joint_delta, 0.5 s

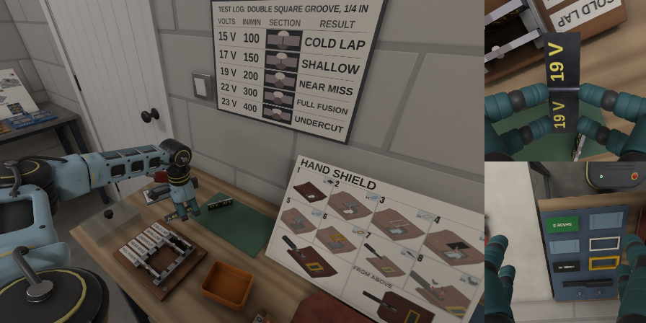R joints 45 126 -24 129 -54 93 109, 275 -385 1116, 0 0 -100, 0 100 0, 112, tips 19 -66 131, 19 66 131, -19 66 131, -19 -66 131. L joints 68 88 -81 91 -91 77 72, 404 525 876, 0 -1 -100, 34 94 0, 22, tips 19 17 108, 19 -21 108, -19 -19 109, -19 18 108. Torso joints 688. Base. Head 40 33. Camera 120 58 1409, 64 54 -55, 64 -77 0

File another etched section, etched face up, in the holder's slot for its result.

R499500500500500500500500 L474550501395547481720485t500497499i500504498m500506497r500494497
